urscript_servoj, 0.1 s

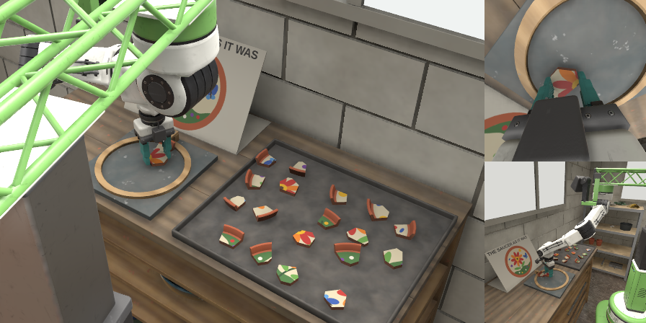R joints -81 79 124 89 -78 -56 116, 668 257 890, 0 0 -100, -76 64 0, 50. Torso joints 593. Base. Camera -504 -438 1970, 72 27 -63, 36 -93 1
servoj([-1.4169, 1.3839, 2.1712, 1.5495, -1.3606, -0.9818, 2.0159])
rq_move(119)
set_torso([0.593])
set_base([0.000, 0.000, 0.0000])

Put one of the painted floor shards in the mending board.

servoj([-1.4096, 1.3719, 2.1721, 1.5325, -1.3572, -0.9778, 2.0198])
rq_move(147)
